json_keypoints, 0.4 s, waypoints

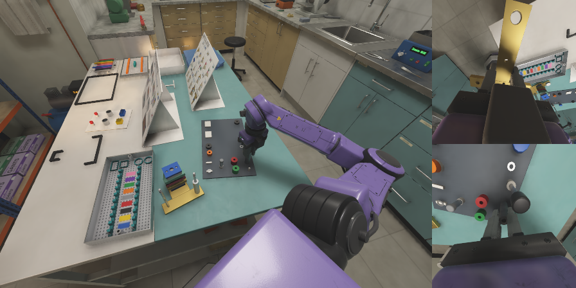R 348 -419 70, 0 0 -100, -17 -99 0, 18. L 521 319 316, 0 0 -100, 51 -86 0, 34. Base. Head -40 49. Camera 111 -50 600, 51 -42 -75, -64 -77 0
{"right": {"points": [347.7, -419.3, 190.2, 350.8, -400.7, 70.2, 344.3, -438.3, 70.3]}, "left": {"points": [521.5, 319.0, 436.2, 534.9, 295.8, 316.2, 507.5, 341.9, 316.2]}, "base": [0.0, 0.0, 0.000], "head": [-0.698, 0.850]}

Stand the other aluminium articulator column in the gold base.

{"right": {"points": [348.0, -418.0, 211.1, 350.6, -402.0, 91.0, 345.0, -434.7, 91.1]}, "left": {"points": [520.9, 318.7, 437.2, 532.3, 299.1, 317.2, 509.0, 338.2, 317.2]}, "base": [-0.1, 0.0, 0.000], "head": [-0.696, 0.850]}
